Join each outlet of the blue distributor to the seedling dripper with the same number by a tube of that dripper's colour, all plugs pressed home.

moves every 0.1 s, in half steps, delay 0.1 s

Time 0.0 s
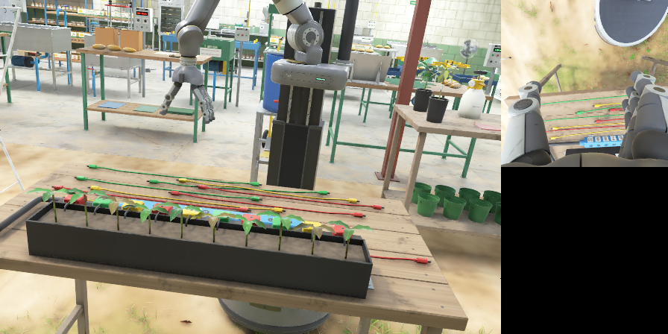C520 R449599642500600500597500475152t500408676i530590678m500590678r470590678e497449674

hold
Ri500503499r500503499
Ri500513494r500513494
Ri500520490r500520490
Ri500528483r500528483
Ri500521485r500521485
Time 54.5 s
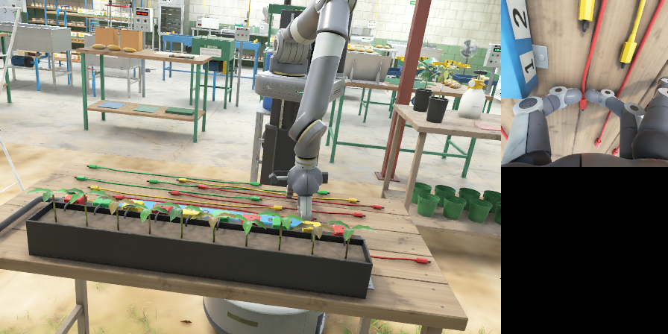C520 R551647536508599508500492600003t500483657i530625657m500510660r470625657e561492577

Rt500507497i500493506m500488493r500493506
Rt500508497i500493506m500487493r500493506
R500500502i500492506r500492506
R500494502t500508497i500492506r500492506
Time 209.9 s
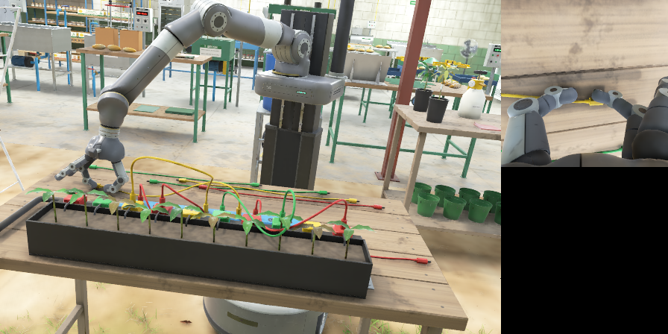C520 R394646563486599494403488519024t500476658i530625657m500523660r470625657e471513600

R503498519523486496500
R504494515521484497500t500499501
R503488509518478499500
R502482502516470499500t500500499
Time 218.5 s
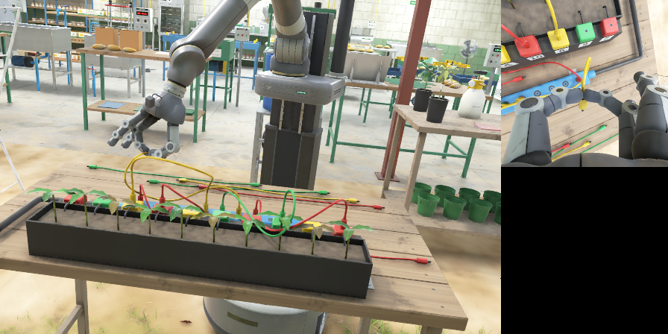C520 R441601522465589472414481547000t500485658i530594677m500508660r470594676e520473590

R546494457463502512500t500505498m500493497r500499500
R542494458463500512500m500493496
R539494460465500512500t500506497i500501500m500491495
R539494460465500514500t500507496m500490494r500501500
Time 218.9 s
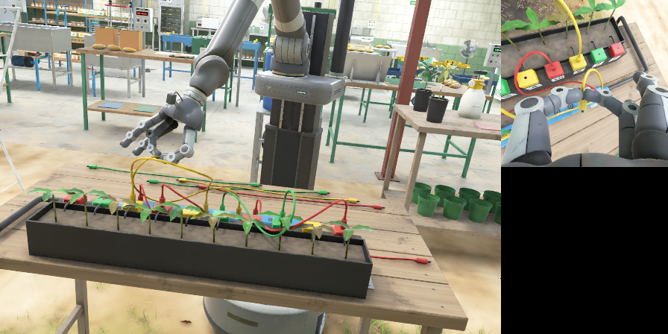C520 R450599512457576451416486553000t500485658i530594676m500508660r470593677e515468595

R541494460463500514500m500488494
R539494462463498512500t500508495m500487492
R537494462463496512500t500506497i500502499m500491495r500502499e481530482
R537496462465498514500t500504498i500507496m500494497r500507496e491538472
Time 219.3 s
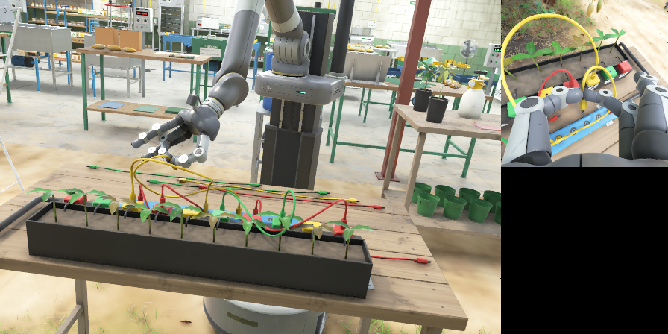C520 R459597503450556433417492555000t500485658i530595676m500508660r470595676e509472595

R539500460465498514500i500511494r500512494e490550464
R535504461463498514500i500512493r500512493
R531520461465498514500i500510494r500510494
R529542458469498513500
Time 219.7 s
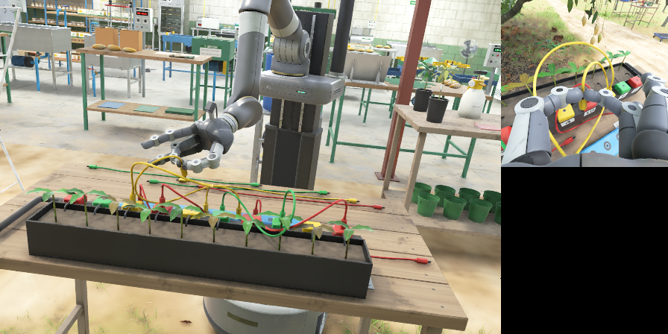C520 R467598495447532422417498556000t500485659i530607669m500508661r470608669e507484586

R523556463478498510500i500505497r500505497
R510554477489500506500
R501538492496500501500
R500518498
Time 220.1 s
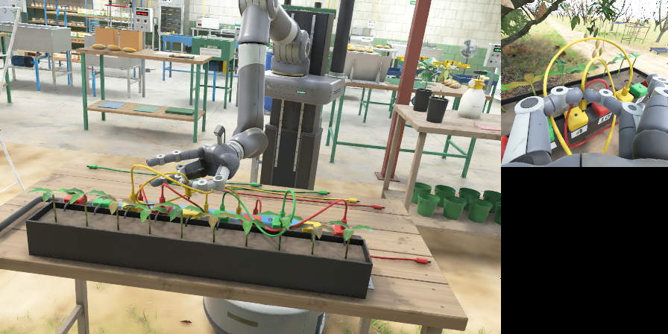C520 R470608489446521419417500556000t500485659i530612667m500508661r470612667e506500579

Ri500498502r500497502
Ri500495503r500495503
Ri500494504r500494504
R498500500i500496502r500495503
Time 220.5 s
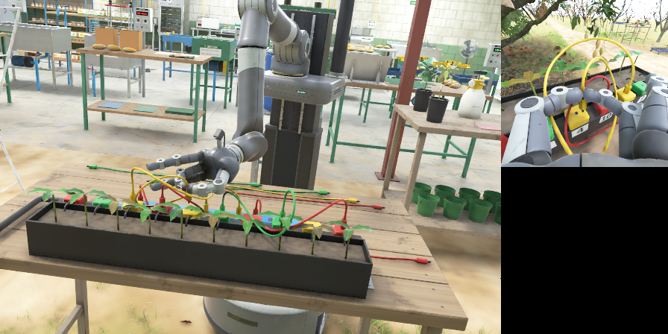C520 R470609489446521419417500556000t500485659i530608669m500508661r470608669e506501579

Ri500497502
R505502497
R514504492
R518506489
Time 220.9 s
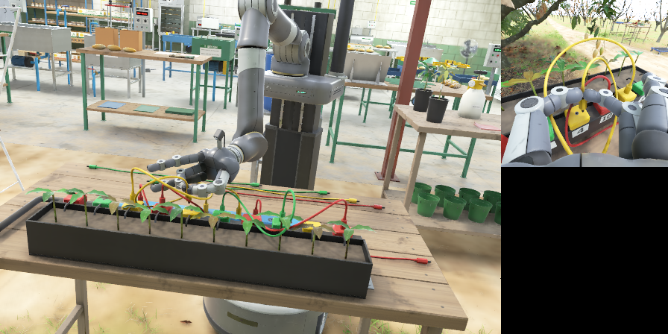C520 R471609488446521419417500555000t500485659i530605671m500508661r470605671e506502578

R512508492
R503510496
R499510496
R497508495
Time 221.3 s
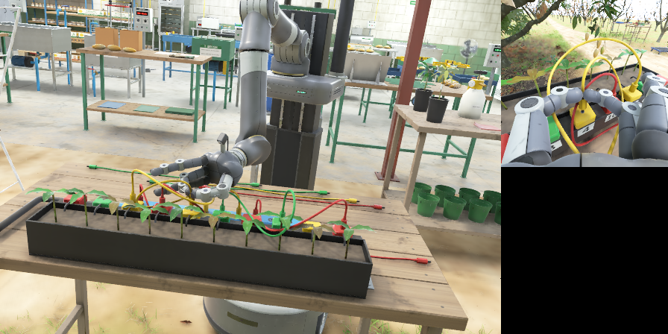C520 R472611487446521419417500556000t500485659i530605671m500508661r470605671e507504577

R497510495
R496510497
R498510498
R502510502i500499500r500498501
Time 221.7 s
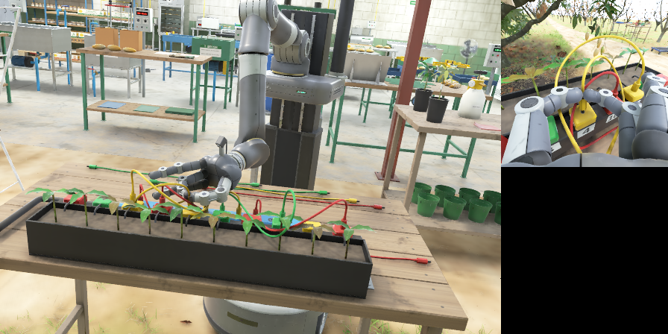C520 R472613486446521419417500555000t500485659i530605671m500508661r470605671e507506577

R505510509t500505497i500498501m500493496r500497502
R506512515500500500500i500498501m500492496
R507512515t500506497i500498501m500491495
R506514513i500499500m500492496
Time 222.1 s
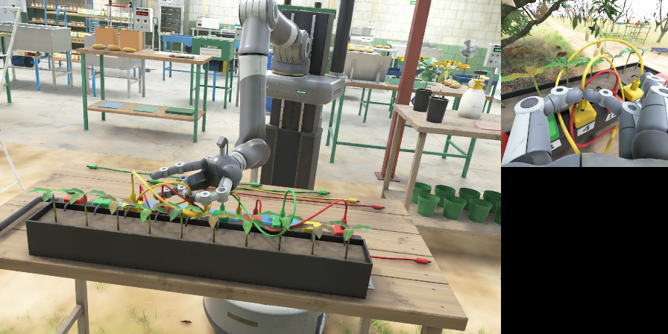C520 R473613487446520418417500555000t500484659i530603672m500508661r470603673e506506577

R504514511t500505498i500503498m500494497r500504498
Rt500505497i500507496r500507496
Ri500508496r500507495
Ri500506496r500506496
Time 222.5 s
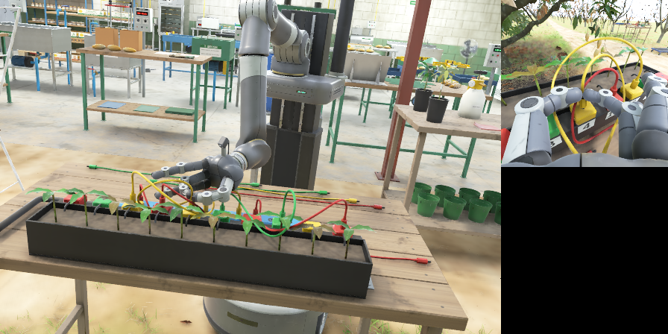C520 R473613488446520418417500555000t500484659i530608669m500508661r470608669e506506577

hold
Ri500503498r500503498
R501518508
R502528511
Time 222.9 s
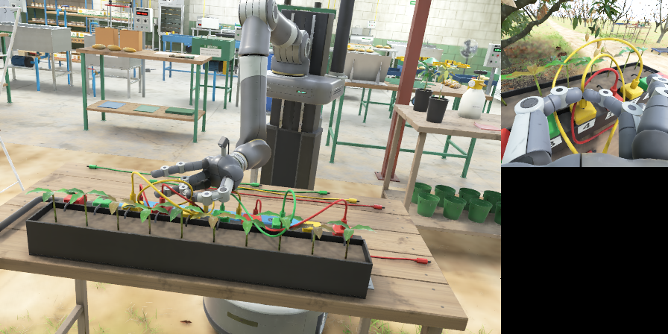C520 R473613488446520418417500555000t500484659i530613666m500508661r470612667e506506577

R502538513
R502544513i500498501m500492496r500499501
R504548513t500507496i500497502m500492495r500497502
R502544511i500496503m500491495r500496503
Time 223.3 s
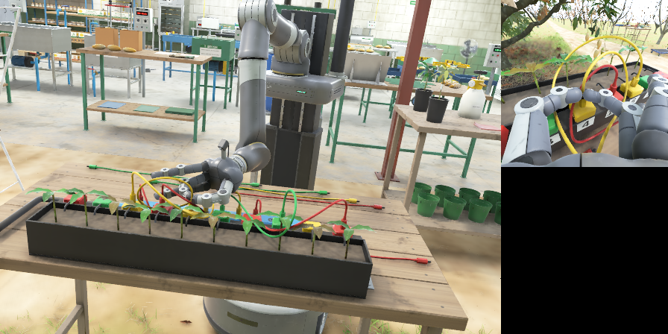C520 R473615488446519418417500555001t500484659i530612667m500508660r470612667e506509576

R501546508i500496503m500490495r500495503
R499546506t500508495i500495503r500495503
R499536504m500489494r500496502
R500522502t500509495i500496502m500488494r500495502
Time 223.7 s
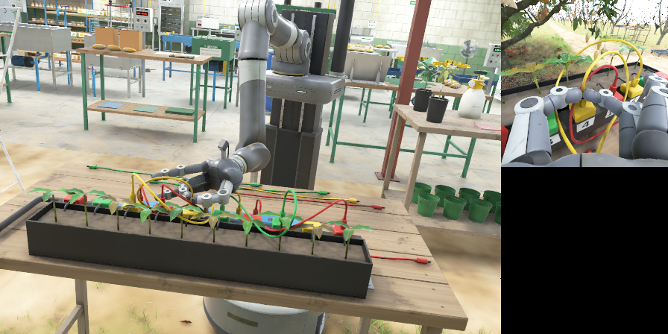C520 R473615488446519418416500555001t500484659i530606671m500508660r470606670e506509576

R500512500i500495502r500495503
R498506498t500510494i500495503m500487493r500495503
R499504496i500495503m500486492r500495503
Ri500495503r500495502
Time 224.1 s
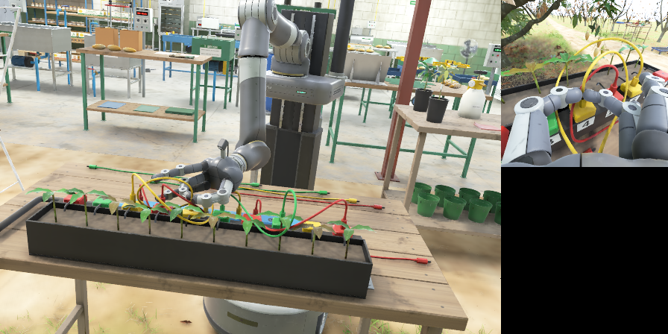C520 R473615488446521419417500555000t500484659i530601673m500508660r470600674e506507577

hold
Rt500510494i500496501r500497501
Ri500497501r500498501
R500502500t500508495i500502499m500489494r500502499
Rt500501498i500514493m500500498r500515492
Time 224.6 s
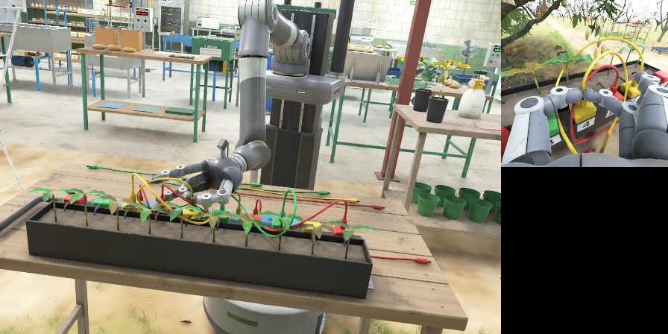C520 R473615488446521419417500555000t500484659i530596675m500508660r470596675e506507577

Rt500493500i500522487m500511500r500519489
Rt500491501i500520487m500515501r500522486
R508496512t500490501i500515489m500515501r500517488
R519486532t500495500i500510492m500508501
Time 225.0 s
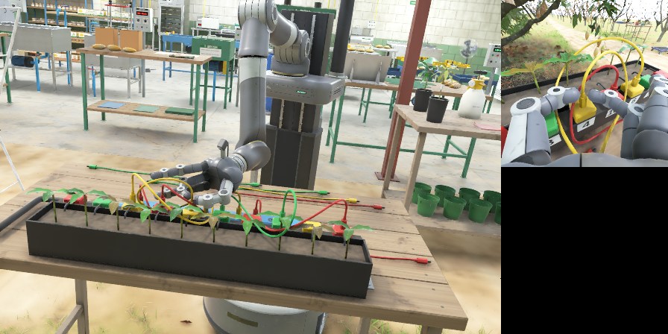C520 R473615489446521419417500555020t500477659i530619662m500521660r470621661e506506577

R524472549500500500500t500498499m500502500e509462510
R520458560500500498500
R521452568506500491500
R526450571513500482500
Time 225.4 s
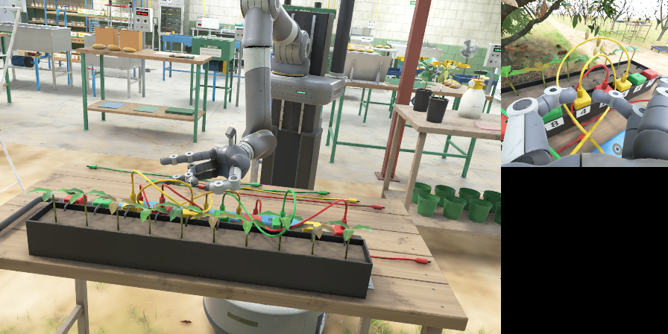C520 R479607501447525419417502555025t500475658i530625657m500523660r470623658e507494581

R534460561519500475500
R547478545521498471500
R555494534523498471500
R556500528523498471500
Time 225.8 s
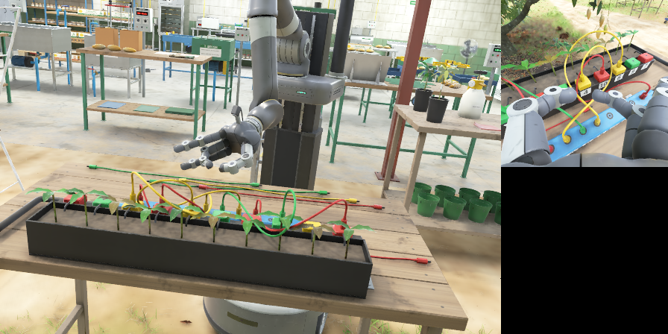C520 R488602512455546424417510555025t500475658i530625657m500523660r470623658e509475592

R556502526523496470500
R557502524523496470500
R559502524523494470500
R561502525521494469500
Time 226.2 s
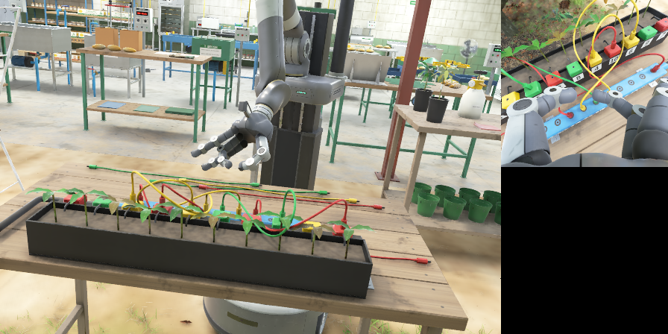C520 R501603518469567432419519556025t500475658i530625657m500523660r470623658e512465600

R560502527523494470500
R562502527523494470500
R568502528523494470500
R570502530523494470500
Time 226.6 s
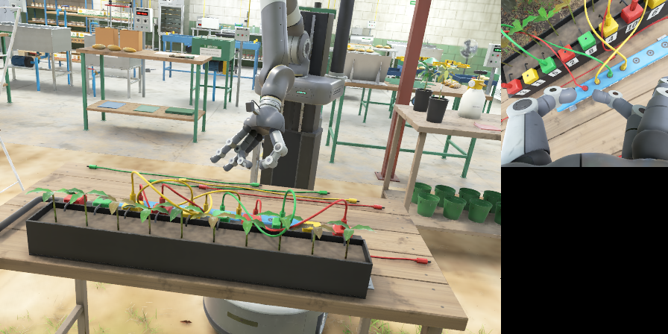C520 R516604524488582444422528557025t500475658i530625657m500523660r470623658e514459606

R574502531523494471500
R579504534525496472500
R585504535525498472500
R589504538525500472500
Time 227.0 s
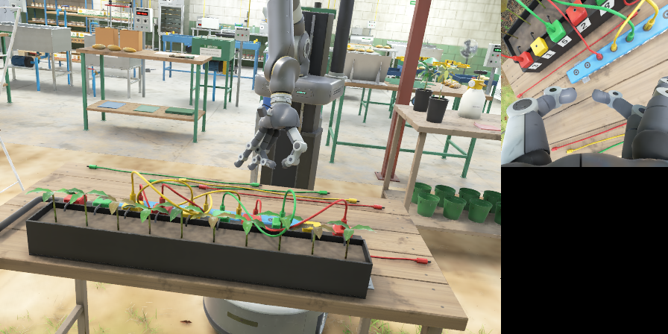C520 R534605532508591459428533560025t500475658i530625657m500523660r470623658e520456608

R591502540523504473500
R593502540522506477500
R597504541521510481500
R597506541521514483500
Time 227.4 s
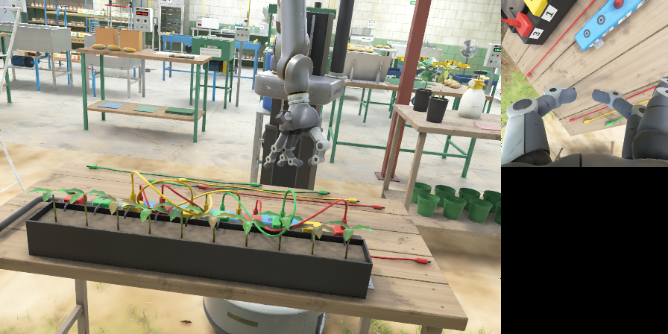C520 R554606542522594473437534570025t500475658i530625657m500523660r470623658e530454607

R595506540520516487500
R595504540520520491500
R595504540519524493500e572496504
R593504540519526495500e574498507
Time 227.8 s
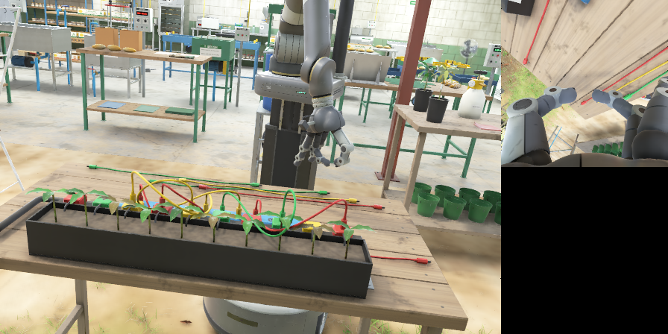C520 R576607551526595484452527583025t500475658i530625657m500523660r470623658e545454607

R587504539519528497500e575500511
R585502537518528499500e577502515
R579506536518528501500
R572510533518530501500
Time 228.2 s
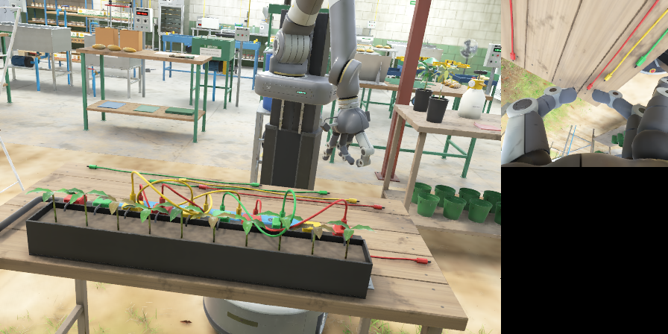C520 R594608559525597492472515595025t500475658i530625657m500523660r470623658e562454609

R564516527518530501500
R555524524518530501500
R549538521518532501500
R545554520520530499500e559544478
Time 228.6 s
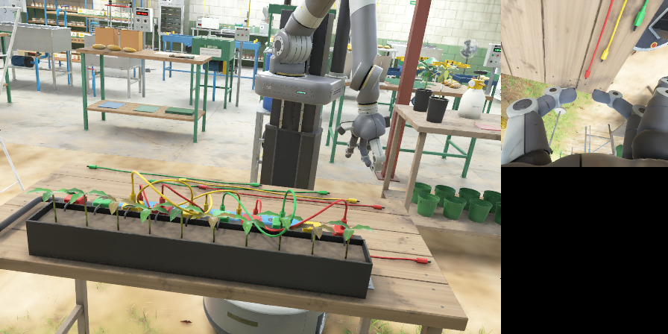C520 R607613565522597500495501600025t500475658i530625657m500523660r470623658e576459610

R536568514516526499500e562556472
R523582508510518500500
R511580506506510499500
R504564503
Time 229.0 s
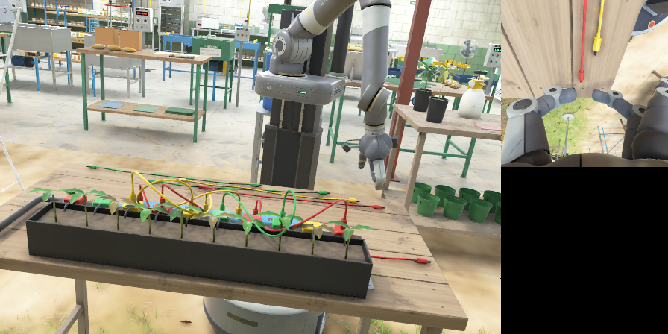C520 R613630568523597506510491599025t500475658i530625657m500523660r470623658e587472601

R500540500
R500518502
hold
R498500500
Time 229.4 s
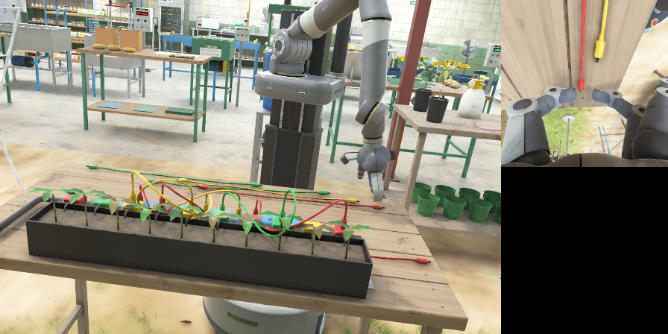C520 R613636568523597506510491599025t500475658i530625657m500523660r470623658e586476597

hold
hold
R500518500
R500538500
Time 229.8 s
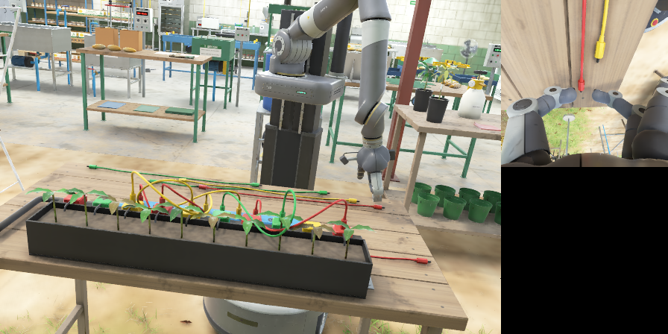C520 R613637567523597506510491599025t500475658i530625657m500523660r470623658e586477596

R500540500
R498532500
R500526502
R500524502
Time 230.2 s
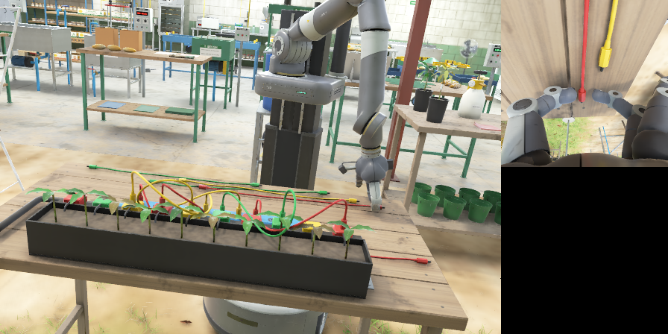C520 R613645568523597506510491599025t500475658i530625657m500523660r470623658e586484591

R500514500
hold
hold
Rt500504501m500495500
hold
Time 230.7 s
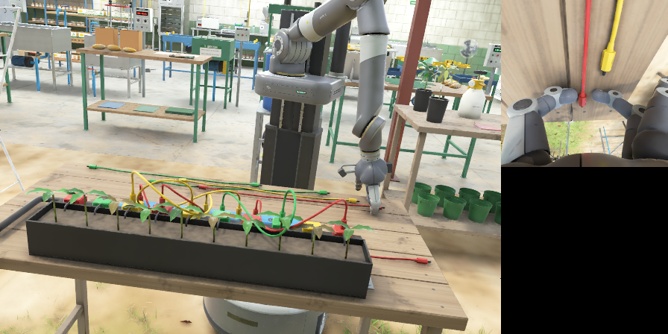C520 R613646567523597505510492599023t500476657i530625657m500523660r470623658e585485590

Rt500504501m500495500
Rt500503501m500495500
R499504504m500495500
Rt500497501m500495500
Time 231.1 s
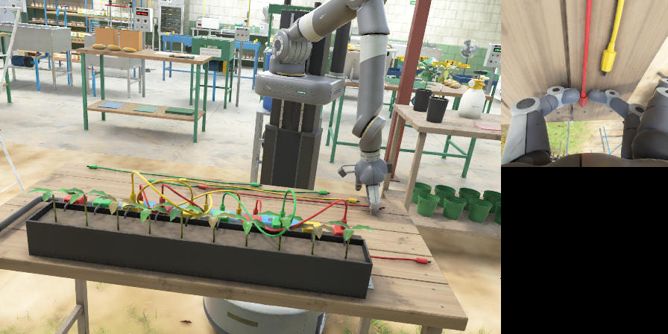C520 R613646567523597505510492599013t500480657i530625657m500516660r470623658e585485590

Rt500497501m500495500
Rm500495500
Rm500495500
Rt500500502m500499500
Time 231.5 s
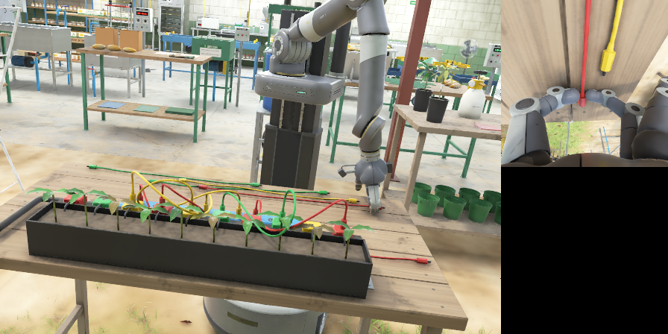C520 R613646567523597506510492599008t500479656i530625657m500511660r470623658e585485590

Rt500503500i500498501m500496497r500499500
Rt500506498i500495505m500492494r500496503
Rt500507497i500493506m500488493r500493506
Rt500508498i500492506m500488494r500493505
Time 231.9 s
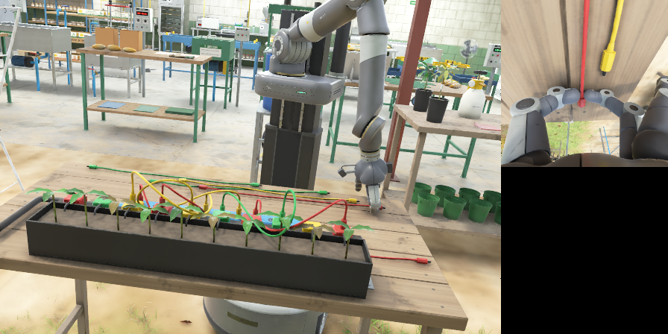C520 R613647567523597506510492599003t500482656i530621660m500508658r470617663e585485590

Rt500507498i500492506r500495504
R500500502t500508498i500492506r500495503
R499486504i500492505m500489494r500494504
R499460504t500508497i500492505m500488494
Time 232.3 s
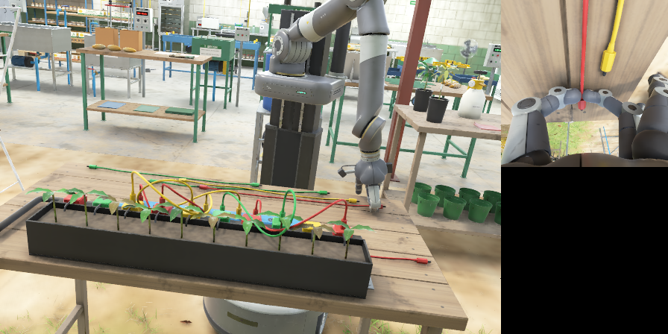C520 R613646567523597506510492599001t500483657i530612667m500507659r470610669e585484591

R496432499498496500500t500506498i500492505m500491496r500494504
R491412494492488501500t500505498i500492505m500492496
R485416491487480502500i500492504m500493497
R479434490484472501500i500496502m500492496r500499500
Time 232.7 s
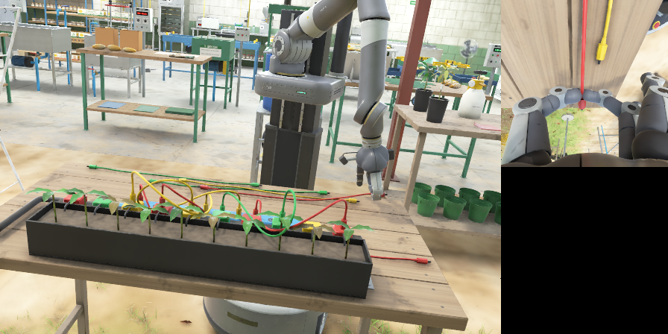C520 R611631567523597503504496600001t500483658i530602673m500507660r470604673e584470602

R474450487482468501500t500507497i500497501m500490495
R470460483482468499500i500497501m500489494
R469468482482468499500t500508496m500488493r500497501
R463474481482468499500t500509495i500497501m500486492r500496502
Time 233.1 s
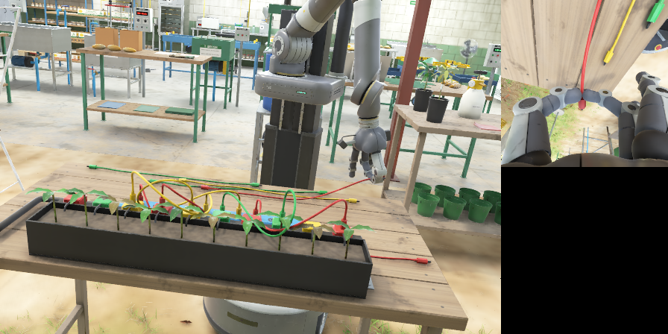C520 R606620563523597495480510598000t500483658i530596676m500507660r470603673e574462604

R457476476482470499500r500495502
R450480473482470499500r500495502
R441484468480470501500r500496502
R431490464479470503500
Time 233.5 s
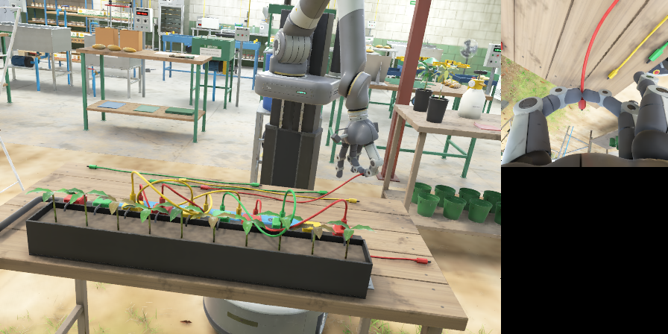C520 R596615558526596487458523588000t500483658i530594676m500507660r470597675e556458602

R424492459479472506500
R418492456478474510500
R415492453477478514500
R415492453475484518500
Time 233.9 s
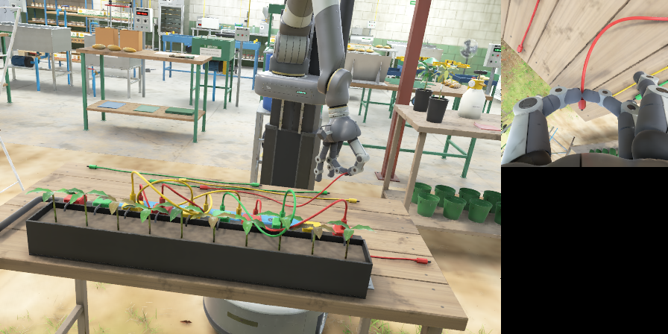C520 R579613548524594476439533572000t500483658i530594676m500507660r470596676e539458600

R418492456474490522500
R424492461475494526500e493496505
R431494464475498528500
R439494465475502528500
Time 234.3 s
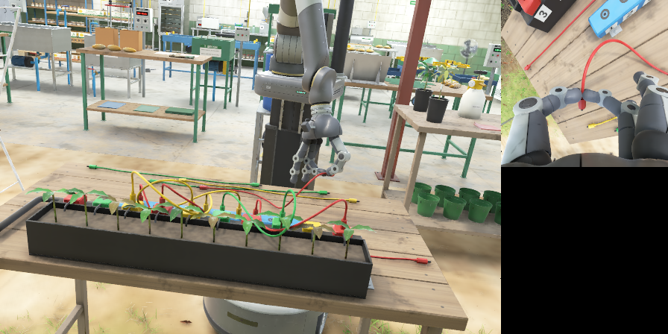C520 R561611538510591460427534560000t500483658i530594676m500506660r470596676e533458601

R441494468477506530500
R446494471477506530500
R452496474477506530500
R451496475477506530500
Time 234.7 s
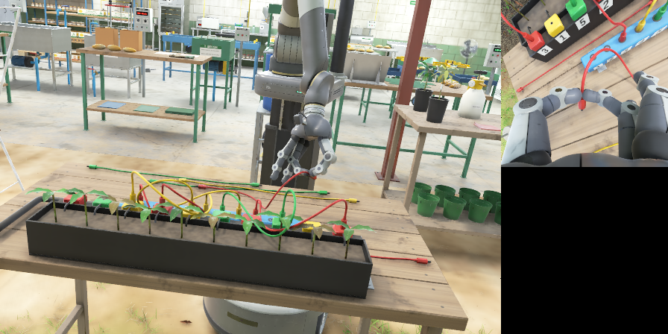C520 R548610531490583445422528556000t500483658i530594676m500506660r470596676e538460598

R453496476477508530500
R455496476477508530500
R457498476477506530500
R459498477477506530500
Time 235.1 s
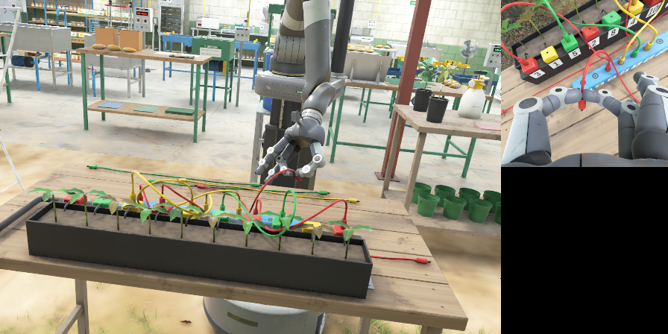C520 R537609525470568433419519555000t500483658i530594676m500506660r470596676e545467591

R463500477477506530500
R467504480475506530500
R469512480474504532500
R471518481476504532500
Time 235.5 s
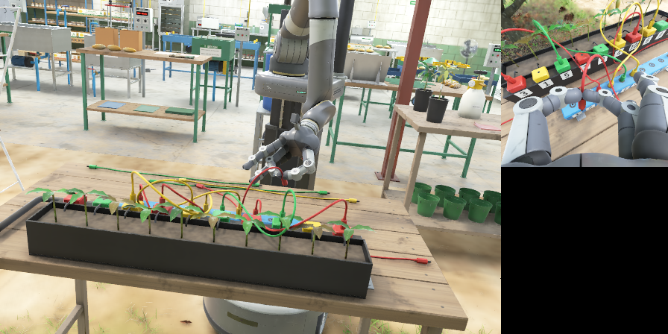C520 R528609520455547424417510555000t500483658i530594676m500506660r470596676e553481582

R475532480477504529500
R477552478479502527500
R483562481484502522500
R492558486
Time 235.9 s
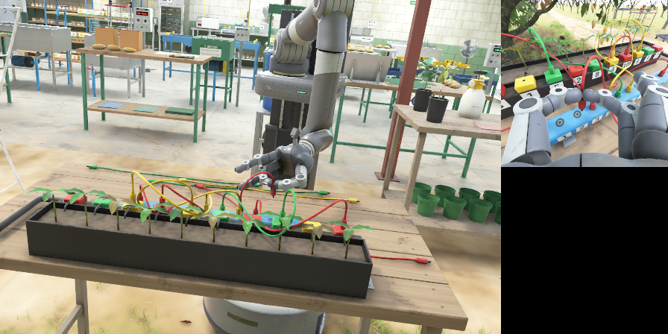C520 R522617515446525419417501556000t500483658i530594676m500506660r470596676e562504573

R499540494t500508496m500488493r500499500
R498518498498500500500t500509495m500487492
Rt500508496m500488493r500499500
Rt500506498m500492496r500499500
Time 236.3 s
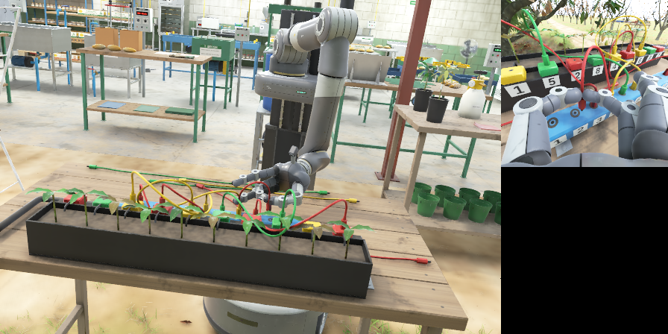C520 R522624514445521419417500556000t500483658i530594676m500506660r470594676e563511571

Rt500505498m500493497
hold
Rr500501500
R507502497
R517504493
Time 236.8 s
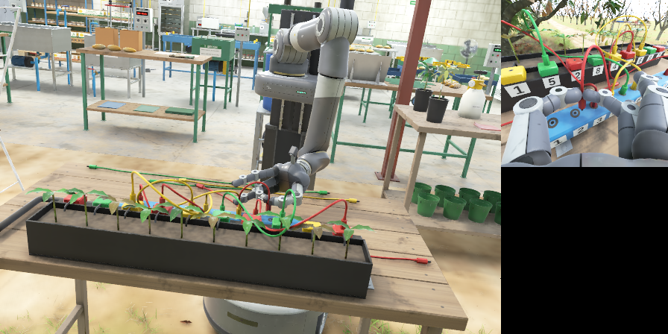C520 R522624514445521419417500556000t500483658i530594676m500507661r470594676e563511571

R519506493
R513506496
R503508496
R499508496500498500500
